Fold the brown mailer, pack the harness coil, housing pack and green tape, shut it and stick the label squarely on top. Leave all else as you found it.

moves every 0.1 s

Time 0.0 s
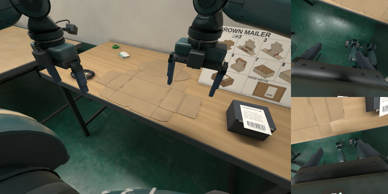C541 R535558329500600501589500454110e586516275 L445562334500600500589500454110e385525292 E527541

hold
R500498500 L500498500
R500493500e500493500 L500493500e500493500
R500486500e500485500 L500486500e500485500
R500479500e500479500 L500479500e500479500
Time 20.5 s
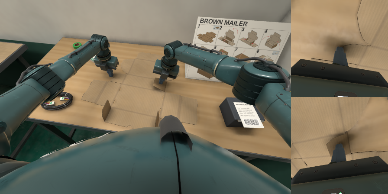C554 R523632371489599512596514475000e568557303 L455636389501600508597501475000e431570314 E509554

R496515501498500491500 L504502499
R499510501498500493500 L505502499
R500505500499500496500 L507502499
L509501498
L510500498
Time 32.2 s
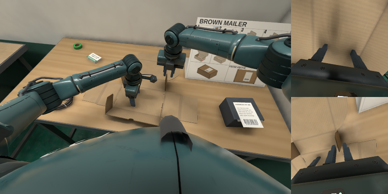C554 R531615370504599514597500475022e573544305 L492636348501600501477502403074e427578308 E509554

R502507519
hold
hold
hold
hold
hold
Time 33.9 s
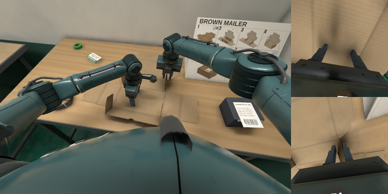C554 R531627376504599515597500477022e562553305 L492636348501600501477501403074e427578308 E509554

R500511503500499500500
hold
hold
R500502502500500500497
hold
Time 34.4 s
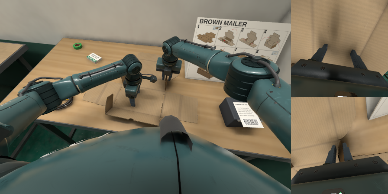C554 R531629377504599515597500477019e561554304 L492636348501600501477502403074e427578308 E509554

R501502502500500500497
hold
R500502501499500500497
hold
R499502501500500500497
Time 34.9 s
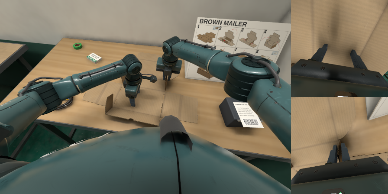C554 R531629377504599515597500478013e561554304 L492636348501600501477502403074e427578308 E509554

R500502502
R501502502500500500497
R500502502
R498502502499500501497
hold
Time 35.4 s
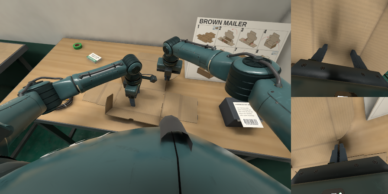C554 R532629377505599515597499477003e561554304 L491636348501600501477502403074e427578308 E509554

hold
R495499499
R495496495
R494491488500499502506
R493487481e526485502
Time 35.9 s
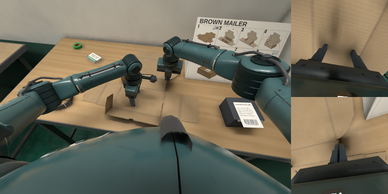C554 R532628375505598517597499477003e567552304 L491636348501600501477501403074e426578308 E509554

R492487476497499501506e523486500
R492491474e521489498
R492496472497499501500e519494498
R492500471e519495496
R492504470e514498497
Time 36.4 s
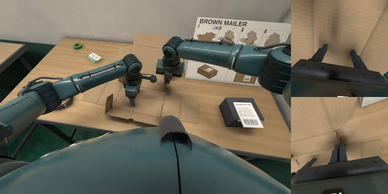C554 R530622363504598518597500477003e578547304 L492636348501600501476501403074e427578308 E509554

R492508471e511500497
R492513472e508503497
R493516474e505505498
R494520478
R495521484
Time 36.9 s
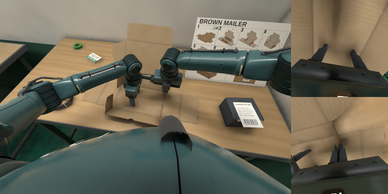C554 R527626352504598518597500477003e583547303 L492636348501600501476502403074e427578308 E509554

R497523489
R498524493
R499521497
R499517500
R500512502
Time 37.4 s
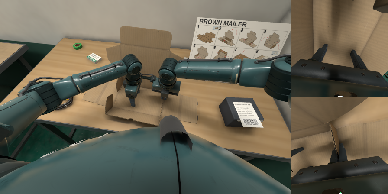C554 R526633348504599516597500477003e582551302 L492636348501600501476502403074e427578309 E509554

R500509503
hold
hold
L498510498
L498499498
